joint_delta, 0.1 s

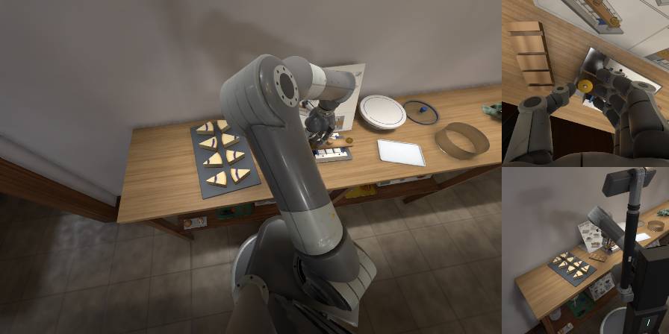R joints -63 47 -69 112 32 71 -8, 546 98 94, 0 0 -100, 76 -65 0, 33, tips 0 -29 176, 30 27 178, 0 27 178, -30 27 178. Torso joints 785. Base. Camera 1 179 755, 44 16 -88, 34 -94 0

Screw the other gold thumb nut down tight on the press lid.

R535442566498445448283499t500500500i500499500m500499500r500499500 T499 B500500500
